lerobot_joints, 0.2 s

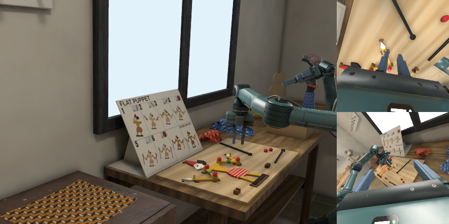R joints 29 63 25 141 -80 73 40, 348 -213 319, 68 67 -29, 55 -73 -40, 110. L joints 97 29 -90 87 -84 93 -19, 502 117 86, 0 -1 -100, -98 -21 1, 24. Torso joints 245. Base. Camera 194 1544 514, 39 -89 -22, -91 -41 4
{"right_j1.pos": 29.4, "right_j2.pos": 63.0, "right_j3.pos": 25.2, "right_j4.pos": 140.7, "right_j5.pos": -79.9, "right_j6.pos": 72.7, "right_j7.pos": 40.2, "right_grip.pos": 100, "left_j1.pos": 96.8, "left_j2.pos": 29.1, "left_j3.pos": -90.0, "left_j4.pos": 87.3, "left_j5.pos": -83.8, "left_j6.pos": 93.3, "left_j7.pos": -19.5, "left_grip.pos": 22, "t1.pos": 245.0, "forward.pos": 0.0, "left.pos": 0.0, "turn_left.pos": 0.0}

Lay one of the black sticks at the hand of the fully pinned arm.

{"right_j1.pos": 29.2, "right_j2.pos": 62.9, "right_j3.pos": 25.3, "right_j4.pos": 140.7, "right_j5.pos": -80.0, "right_j6.pos": 72.7, "right_j7.pos": 40.1, "right_grip.pos": 100, "left_j1.pos": 97.0, "left_j2.pos": 27.0, "left_j3.pos": -90.3, "left_j4.pos": 85.6, "left_j5.pos": -83.1, "left_j6.pos": 92.1, "left_j7.pos": -35.5, "left_grip.pos": 22, "t1.pos": 245.5, "forward.pos": -0.1, "left.pos": 0.1, "turn_left.pos": 0.0}
